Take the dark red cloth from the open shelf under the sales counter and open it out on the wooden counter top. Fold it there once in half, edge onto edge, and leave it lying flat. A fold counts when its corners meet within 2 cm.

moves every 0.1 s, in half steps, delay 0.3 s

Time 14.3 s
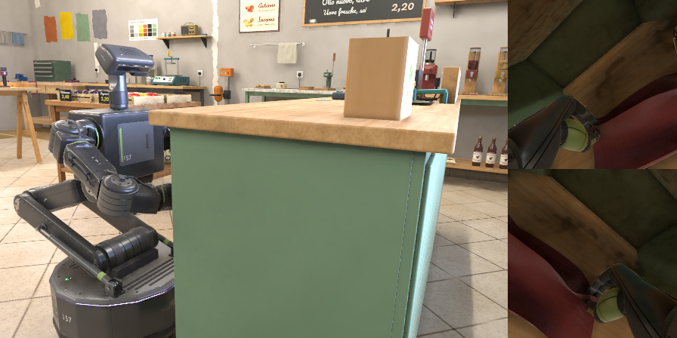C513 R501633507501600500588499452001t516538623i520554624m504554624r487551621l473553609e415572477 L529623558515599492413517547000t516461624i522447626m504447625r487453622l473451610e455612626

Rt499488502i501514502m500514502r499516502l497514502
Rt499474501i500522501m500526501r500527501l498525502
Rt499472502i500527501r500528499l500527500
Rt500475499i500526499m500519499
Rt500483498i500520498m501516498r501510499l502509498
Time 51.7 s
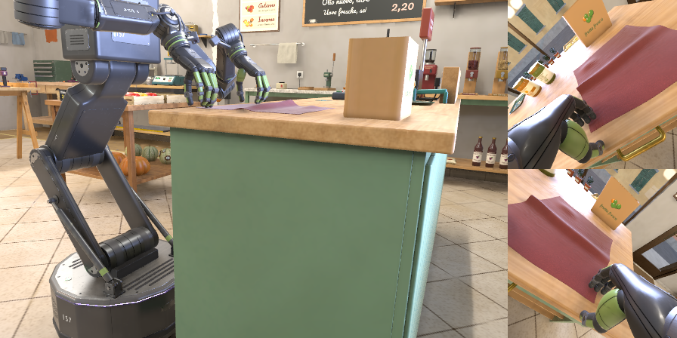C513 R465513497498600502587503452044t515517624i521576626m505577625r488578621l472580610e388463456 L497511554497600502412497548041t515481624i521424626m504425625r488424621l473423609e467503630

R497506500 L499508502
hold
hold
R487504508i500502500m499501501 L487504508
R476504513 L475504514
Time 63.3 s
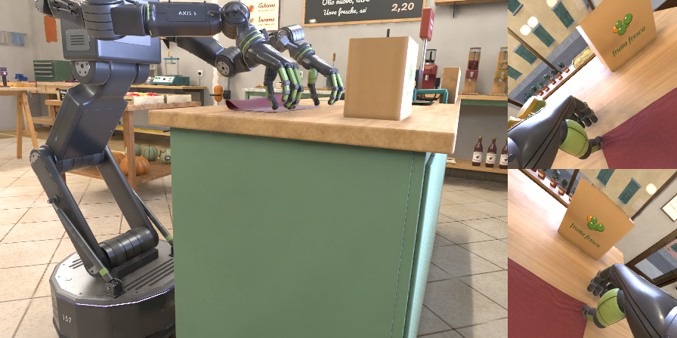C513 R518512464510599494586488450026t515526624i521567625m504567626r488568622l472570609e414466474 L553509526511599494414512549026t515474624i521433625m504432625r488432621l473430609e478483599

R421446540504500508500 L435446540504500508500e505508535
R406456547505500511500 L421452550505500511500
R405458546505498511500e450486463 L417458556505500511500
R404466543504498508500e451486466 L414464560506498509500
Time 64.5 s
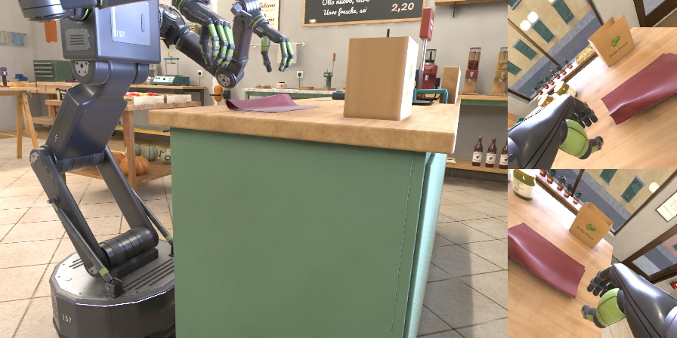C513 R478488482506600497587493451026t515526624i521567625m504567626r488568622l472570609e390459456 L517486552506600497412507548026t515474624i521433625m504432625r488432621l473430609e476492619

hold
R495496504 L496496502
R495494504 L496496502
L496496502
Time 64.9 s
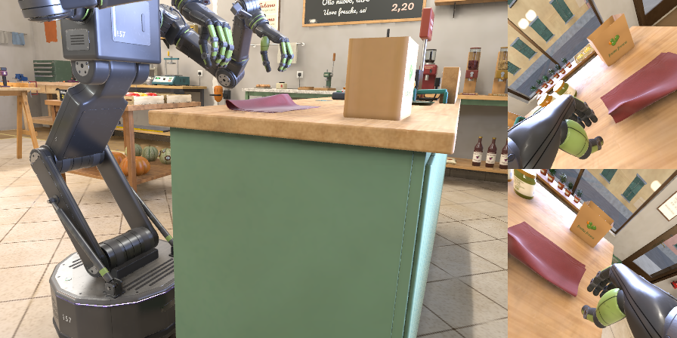C513 R477489482505600498587495451026t515526624i521567625m504567626r488568622l472570609e390459456 L516486552505600497412505548026t515474624i521433625m504432625r488432621l473430609e476492619

hold
R499498502
hold
L500500497500500497500t500506500i500494500m500494500r500494500l500494500
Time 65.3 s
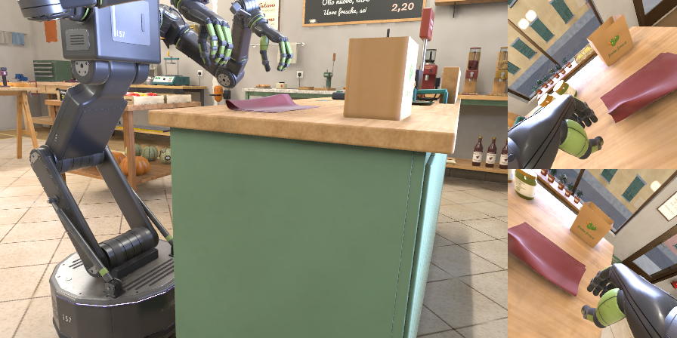C513 R477488483505600498587495451026t515526624i521567625m504567626r488568622l472570609e390459456 L516486552505600497412506548026t515474624i521433625m504432625r488432621l473430609e476492619

L510512482495500487500t500515500i500484500m500485500r500485500l500484500
L520526465487500476500i500485500r500488500
L525534457483500469500r500490500
L527536455481500467500i500497500
L525538457483500469500r500498500
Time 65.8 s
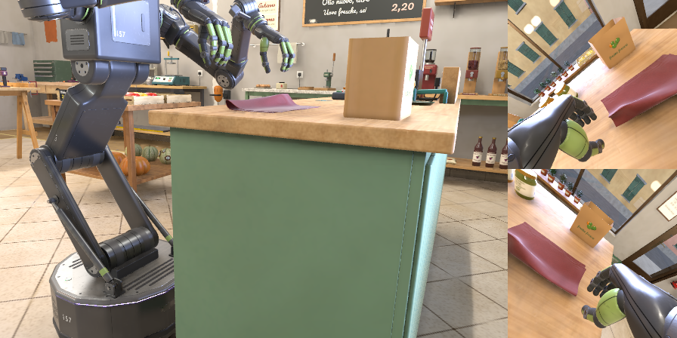C513 R477488483505600498587495451026t515526624i521567625m504567626r488568622l472570609e390459456 L518488549511599495413512547044t515483625i521423625m504423625r488423622l472420609e476493619

L523540460483500471500
L515542471487500476500
L507544483493502485500
L502538494496502492500
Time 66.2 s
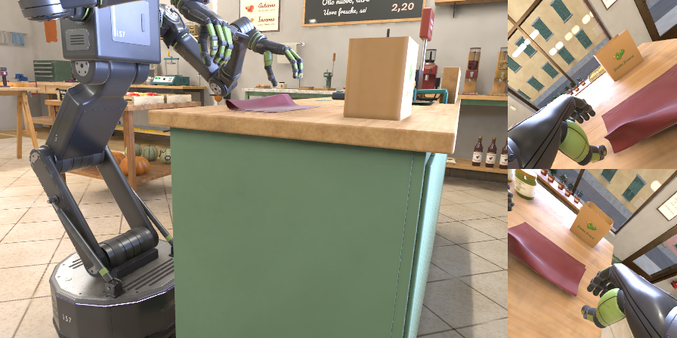C513 R477488483505600498587495451026t515526624i521567625m504567626r488568622l472570609e390459456 L525495539533593483418537544056t515489624i521417625m504417625r488417622l473414609e470500621

L500530500
L500524503
L499518502
L495510504
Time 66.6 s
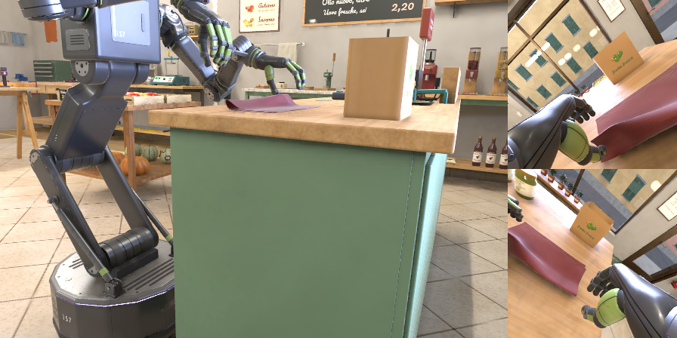C513 R477488483505600498587495451026t515526624i521567625m504567626r488568622l472570609e390459456 L527503535541588478423547543057t515489624i521417625m504417625r488417621l473414609e464505623

L490502508
L483500510
L478500514t500503500
L475500514
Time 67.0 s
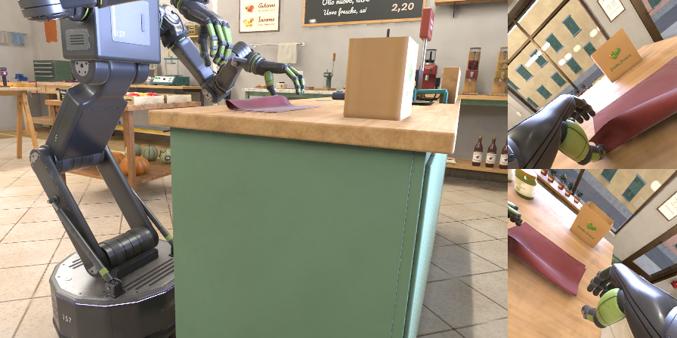C513 R477488483505600498587495451026t515526624i521567625m504567626r488568622l472570609e390459456 L527507536542588478423547542055t515487624i521417625m504417625r488417621l473414609e462507624

L475498514t500504500e494504515
L476498513t500505500e495504514
L480500511e493504510
L487500508t500505500e497502505
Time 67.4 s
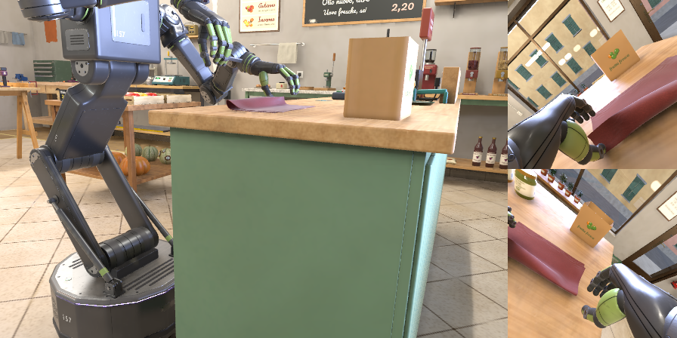C513 R477488483505600498587495451026t515526624i521567625m504567626r488568622l472570609e390459456 L522508538541588477423547542054t515487624i521417625m504417625r488417621l473414609e460508626

hold
hold
hold
L506504499507496515500t500505500
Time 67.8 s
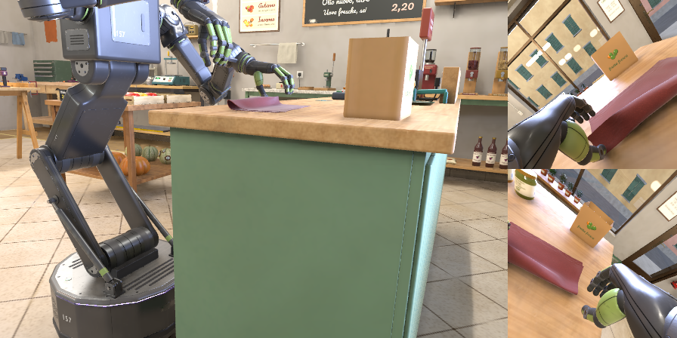C513 R477488483505600498587495451026t515526624i521567625m504567626r488568622l472570609e390459456 L519507540542588478423547542055t515488624i521417625m504417625r488417621l473414609e459509629

L511508498513494526500
L512508496516492533500t500506500
L511510498518492534500
L511512498516494533500
L508512499515494530500
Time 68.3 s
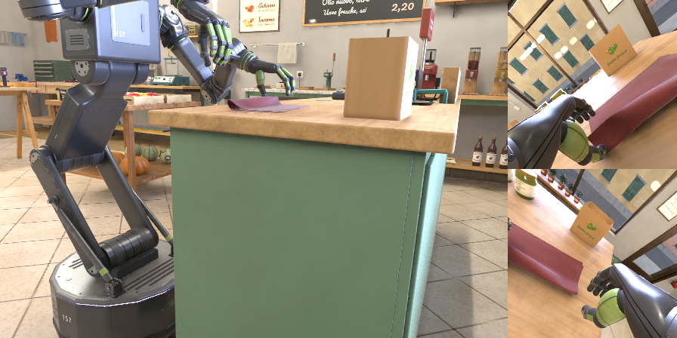C513 R477488483505600498587495451026t515526624i521567625m504567626r488568622l472570609e390459456 L519508540536592481419540542056t515488624i521417625m504417625r488417621l473414609e462507625

L506512499513494526500
L504510501511496522500
L502508501505498513500t501504501
Lt501502501
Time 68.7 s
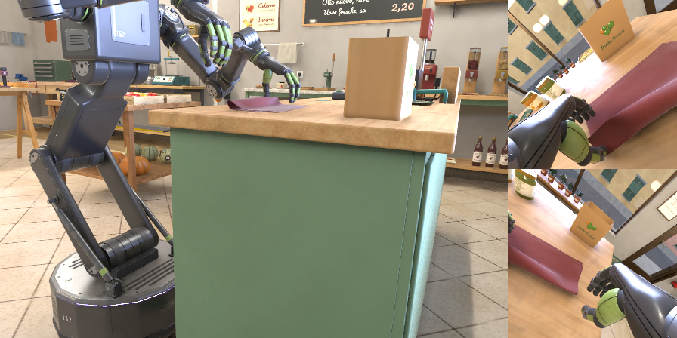C513 R477488483505600498587495451026t515526624i521567625m504567626r488568622l472570609e390459456 L521510539510599495410511541057t515490624i521417625m504417625r488417621l473414609e468502615

Lt500497500
Lt500496500m500500501
Lt500502500i500495501m501494501r500494500l500498500
L500506503t500510500i500486500m501486501r500488500l500492499
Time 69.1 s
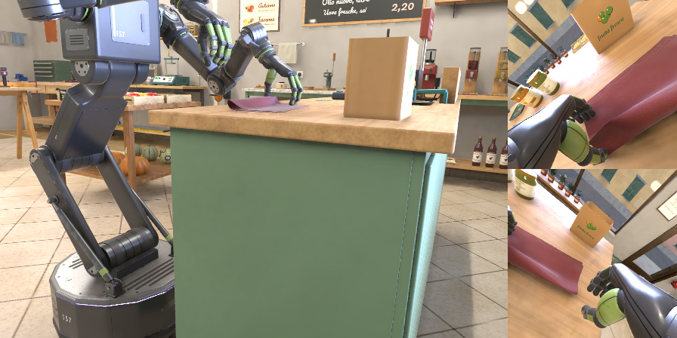C513 R477488483505600498587495451026t515526624i521567625m504567626r488568622l472570609e390459456 L522511539500600500408500540061t515494625i521417625m504417625r488417621l473414609e469499611

Li499484499m501484500
L504508501i499485499m500486500r500494500
L507508500i499492499m500490500l500497499
L507506500i500501500
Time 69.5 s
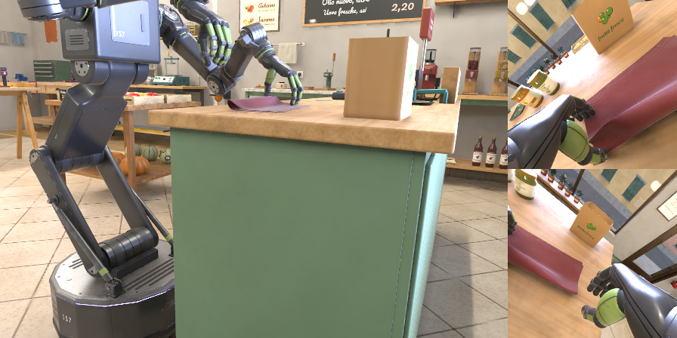C513 R477488483505600498587495451026t515526624i521567625m504567626r488568622l472570609e390459456 L521511539500600500408500540065t515494625i521414626m504413625r488411622l472411609e469499611

L506506499i501506500l500498499
L506506499m499496501
L504506501m499497501
L504508501i500502501
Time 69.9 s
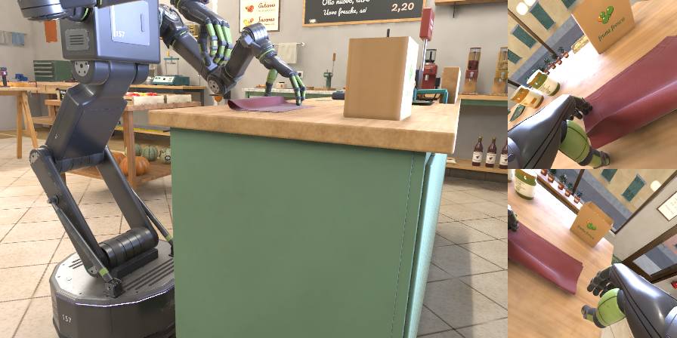C513 R477488482505600498587495451026t515526624i521567625m504567626r488568622l472570609e390459456 L523511539501600500408501540084t515501625i520401625m505402625r488405622l472405607e470499611

L504508501m499498501
Lm499499501
hold
L500508503m500499501
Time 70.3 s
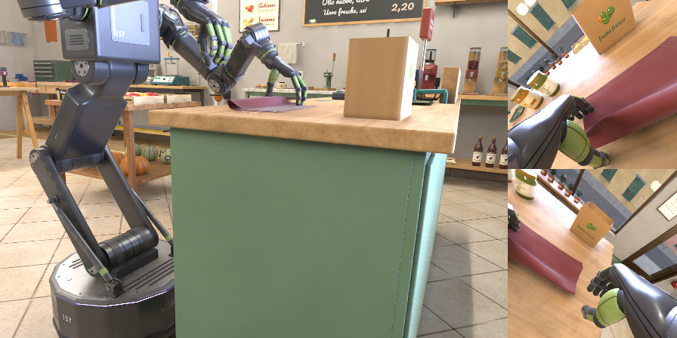C513 R477488483505600498587495451026t515526624i521567625m504567626r488568622l472570609e390459456 L524511538501600500408501540082t515501625i521405625m504403625r488405622l473407608e470498610

Li500499500m500499501
L500508503m500500501
Li500499499
R500498503 L500506503i500499499
R526510508 L500480503m500500501
R561526514 L500440503
R557526513 L502434501m500501500
R526510508 L499466502m500502499
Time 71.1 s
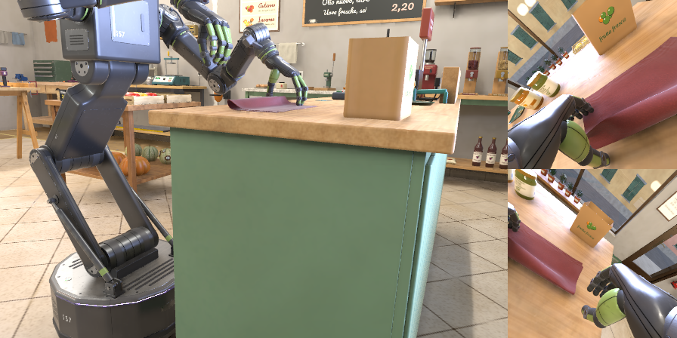C513 R477488483505600498587495451026t515526624i521567625m504567626r488568622l472570609e390459456 L524511538501600500408501540081t515501625i521406625m504404625r488405622l473406608e470498610

hold
L496494502
hold
hold
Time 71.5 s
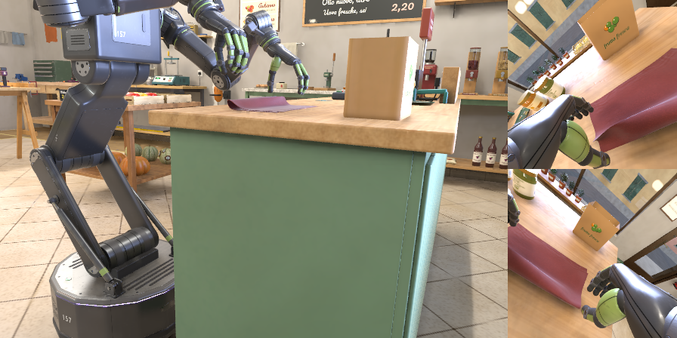C513 R487493484504600498587495451026t515526624i521567625m504567626r488568622l472570609e397461460 L525502538499600500408499540081t515501625i521406625m504404626r488405622l473406607e473494607

R500500500
R500500500 L502500501
R500500500 L502500501
hold
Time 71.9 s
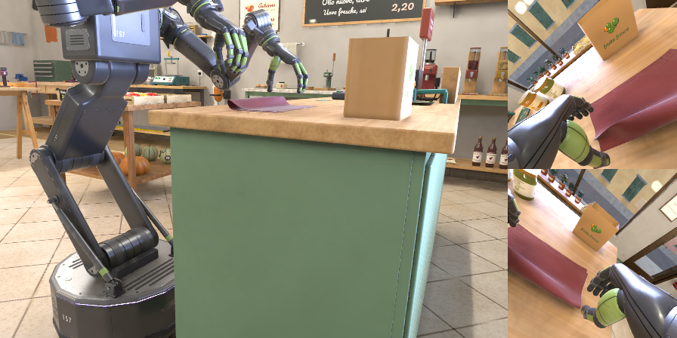C513 R486492484505600497587495451026t515526624i521567625m504567626r488568622l472570609e397461460 L524502538499600500408499540080t515501625i521406625m504406625r488405622l473406607e473494607

R499498502
hold
R502500501t500495500i500505500m500505500r500505500l500505500 L500498500t500494500i500509501m500507500r500507500l500507502
R516506501 L506498495500502500500t500489500i500514501m500512500r500512500l500513502
R530516502502500501500 L512498489500504500500t500489500i500513500m500512500r500512500l500513501
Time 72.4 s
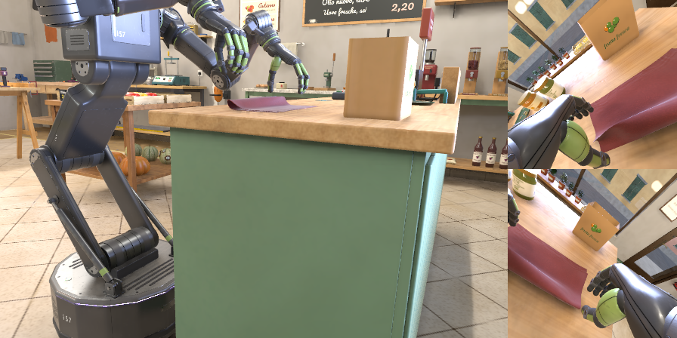C513 R487493484505600497587495451026t515526624i521567625m504567626r488568622l472570609e397461460 L525502538500600500408499540080t515501625i521406625m504406625r488405622l473406607e473494607

R542522500502500504500 L515498486500506500500t500490500i500510500m500512500r500512500e512482496
R546524500 L516498484498506499500t500490500i500510500m500512500r500511500l499506499e516478499
R545522502502498501500 L519496484498504499500t500490500i500505500m500505500r500505500e517476497
R542520503502498501500 L518496485498504499500t500492500i500505500m500505500r500505500e513480495
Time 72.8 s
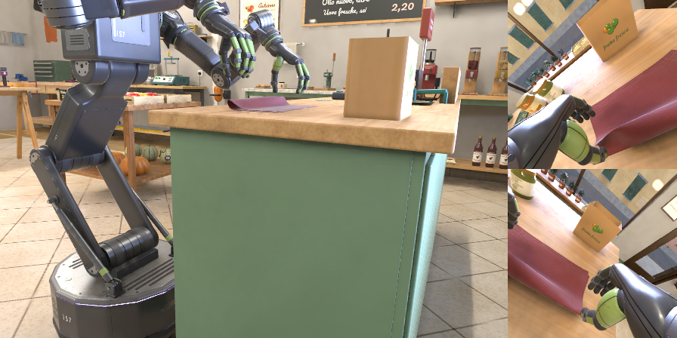C513 R491495484504600498587496451035t515521625i521572625m504572626r488573622l472575609e400462461 L527502536499600500409499542058t515491625i521419626m504417625r488417622l473420610e474493606

R537518499502500501500 L514496488498506499500t500492499i500506499m500503500
R533516498 L511496488t500497500i500502500m500502500
R526514501500500500500 L509498491500504500500t500488498i500507499m500504499
R519510501500500503500 L507498493t500501500i500498500m500499500
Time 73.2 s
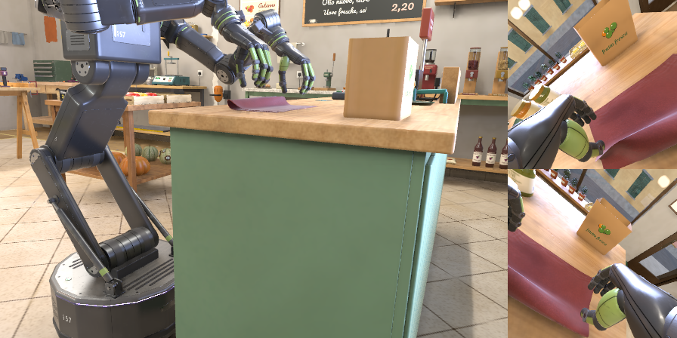C513 R501501484501600499588499452036t515521624i521572625m504572626r488573622l472575609e407463466 L531502533500600500411500545039t515481625i521426626m504426625r488425622l472425609e477488606

R512504501 L503498495m500499500
R506504502 L501500498
R502516501500500500500 L500514500502500501500
R500528500502500501500 L499528502
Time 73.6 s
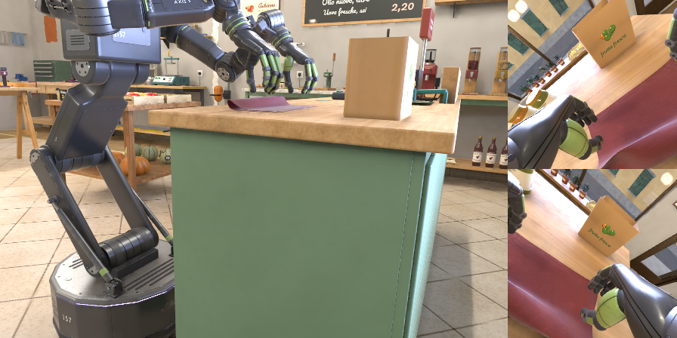C513 R506504483500600500588500452036t515521624i521572625m504572626r488573622l472575609e412464471 L533502530500600500412500547029t515474624i521430625m504429625r488427622l472425609e478486604

R499532502e504508505 L497532500
R499530502 L497530500
R500524500500500500500 L498524503
R497518500 L496518502
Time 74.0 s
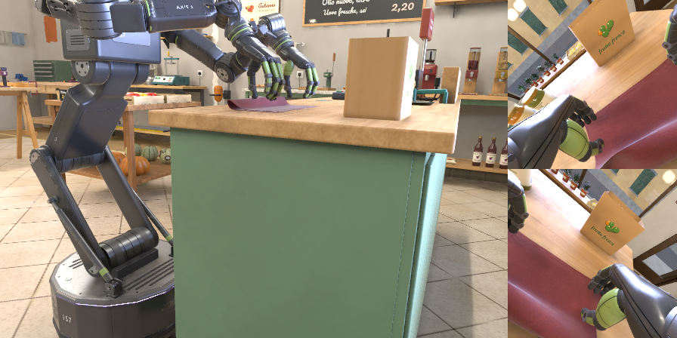C513 R507508483499600501588501452036t515521624i521572625m504572626r488573622l472575609e412465472 L533506530499600501412499547035t515478624i521428625m504427625r488427622l472425609e477487604

hold
R497500500 L497502500
hold
R499500502
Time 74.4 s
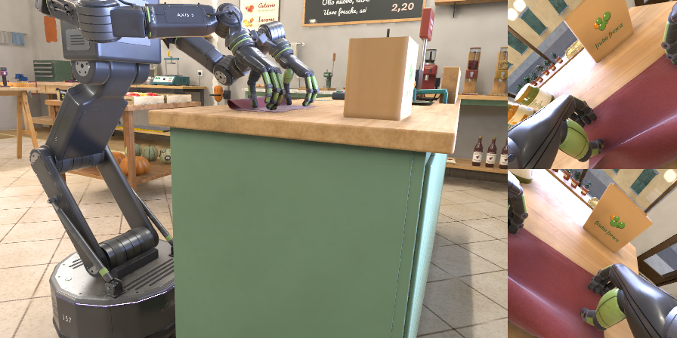C513 R507513483499600501588501452036t515521624i521572625m504572625r488573622l472575609e412467472 L533511530499600500412499547035t515478624i521428625m504427625r488427622l472425609e476489605

Rt500494500i500507500m500507500r500507500l500507500 Lt500508500i500492500m500492500r500492500l501493500
R497502500t500482500i500519501m500520500r500515501l501515500 L497504500500500503500t500520500i500477500m500479500r500481500l500481498
R496502502t500471500i500529501m500532500r500527501l500523496 L496506502t500527500i501462497m500467500r500475502l499474494
R496502502t500473499i500530498m500540496r500524500l500520494 L495506504t500523500i501464495m500463497r500480500l500479493
R493504503t500481497i500522495m500535494r500517499l499514494 L495506504t500522497i501473493m500467495r500487499l500489495
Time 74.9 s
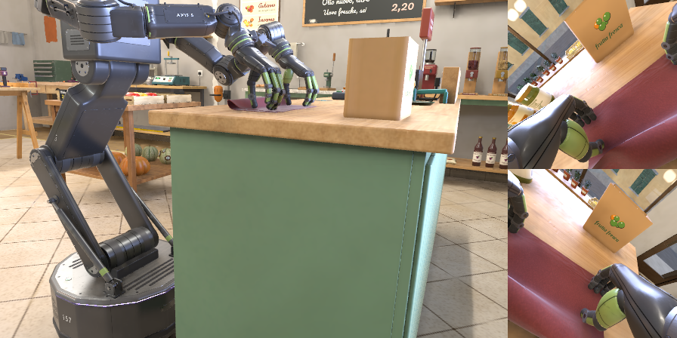C513 R507513483499600501588501452037t515520625i521573625m504573625r487574622l472576609e412467472 L533511530500600500412499547037t515479624i521427625m504427625r488426622l472424609e476489605

R493504503t500492498i500512496m500524494r500508499 L495506504i500496499m500476494r500491498
R493500503t500497499i500502499r500504499l500503498 L494502505t500504499i499506503
R492498504i500499500m500493503 L491498506i499510504m500497499
R492498504t500501500m500484505 L491498506t500498501i500509504m500508504r500498500
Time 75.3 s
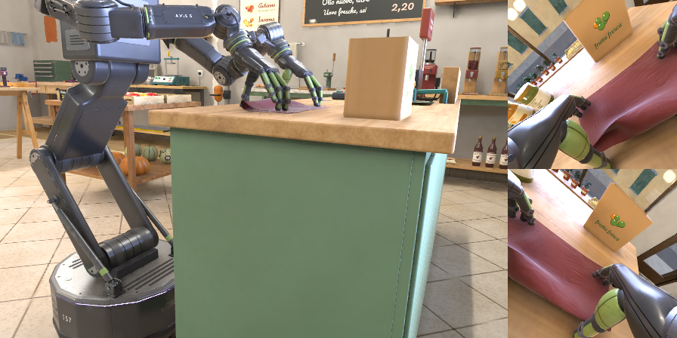C513 R506514484499600501588501452096t515490623i521607624m504617621r487603622l472602604e412468472 L532511531499600500412499547096t515510624i522386620m504383622r488399622l472397603e475490605

R492498504i500496501m500484505 L491500506i500507503m500516506r500499500
R492498504i500497501m500488503 L491500506i500506502m500516504
R492500504i500498501m500490502 L492502504i500506502m500512502r500501500
R492502504m500491502 L492504504m500510502
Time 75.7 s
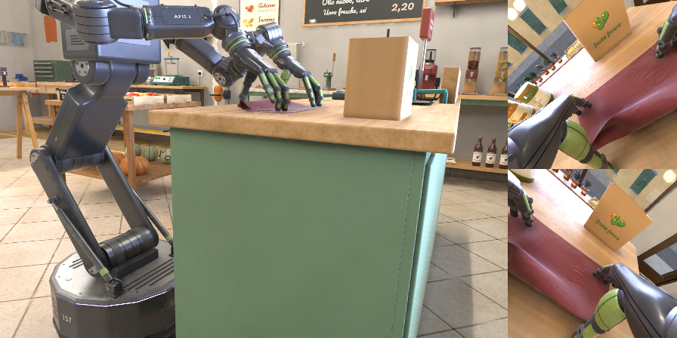C513 R505514484499600501588501452096t515489623i521607623m504614623r487606621l473600604e411468471 L531511531499600500412499547096t515512623i521392623m504381622r488394621l472396603e475491606

R492502504m500492502 L492504504m500507502
R489502505 L491504506i500499500m500507502
L491504506i500498499
R492504504 L491506506i500497499
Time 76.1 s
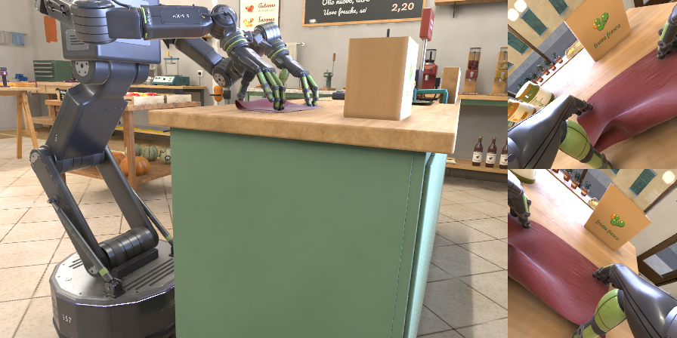C513 R504514485500600500588501452096t515489623i521605624m504606625r487606621l473600604e410468471 L530511532500600500412500547096t515511623i521399626m504393625r488394621l472396603e475491607

R491504506 L491506506i500497499m500506501
R491504506 L491506506
R491504506 L491506506
R489504505m500496501 L491506506
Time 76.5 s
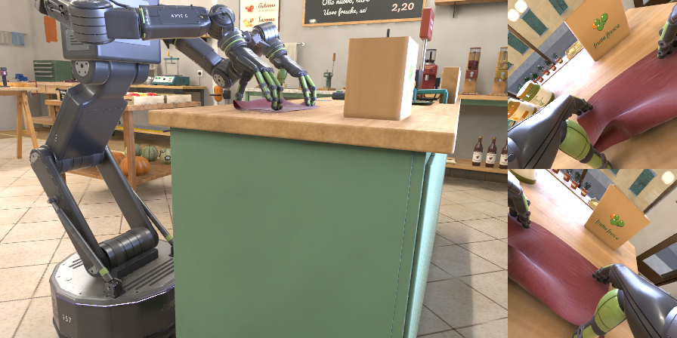C513 R503513486500600500588500452096t515489623i521605624m504604625r487606621l473600604e409468470 L529511532500600500412500547096t515512623i521398625m504394625r488394621l472396603e474492608

R489504505 L491506506
R490504503m500497501 L491506506
R492504504 L491506506
R492504504 L491506506
